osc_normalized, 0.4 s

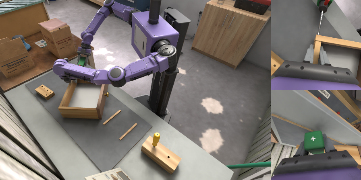R 514 -228 815, 39 45 -80, -89 39 -22, 46. L 595 -29 836, -16 -39 -91, -92 38 0, 19. Base. Camera 502 852 1624, -26 -62 -74, -94 35 4

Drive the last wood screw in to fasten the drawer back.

[0.007, 0.008, -0.004, 0.000, 0.000, 0.000, 0.24, 0.000, 0.000, 0.000, 0.000, 0.000, 0.000, 0.99, 0.000, 0.000, 0.000]
